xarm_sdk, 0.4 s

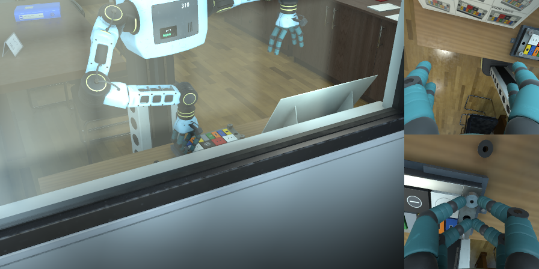R 314 -114 63, -9 0 -100, 1 -100 0, 14, tips 18 -15 131, 19 15 131, -19 6 127, -19 -6 127. L 322 361 337, 0 0 -100, 0 -100 0, 112, tips 19 66 131, 19 -66 131, -19 -66 131, -19 66 131. Base. Camera 1537 -896 966, -71 49 -51, 59 81 -3
right.set_servo_cartesian([314.2, -114.1, 63.3, 179.9, 5.2, 0.7])
right.set_gripper_position(106)
right.move_thumb(18.3, -14.7, 130.6)
right.move_index(18.6, 15.4, 130.5)
right.move_middle(-18.6, 5.6, 127.0)
right.move_ring(-18.6, -5.7, 126.9)
left.set_servo_cartesian([322.2, 360.7, 337.2, 179.8, 0.1, -0.1])
left.set_gripper_position(850)
left.move_thumb(18.6, 66.1, 131.0)
left.move_index(18.6, -66.1, 131.1)
left.move_middle(-18.6, -66.1, 131.0)
left.move_ring(-18.6, 66.1, 131.0)
base.move(0.0, 0.0, 0.0)

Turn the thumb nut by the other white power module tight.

right.set_servo_cartesian([321.6, -98.6, 63.8, 179.8, 5.0, -56.0])
right.set_gripper_position(4)
right.move_thumb(18.5, -0.1, 124.8)
right.move_index(18.6, -6.6, 120.4)
right.move_middle(-18.6, -5.9, 121.1)
right.move_ring(-18.6, 5.2, 121.0)
left.set_servo_cartesian([321.8, 360.6, 337.3, 179.9, 0.0, -0.1])
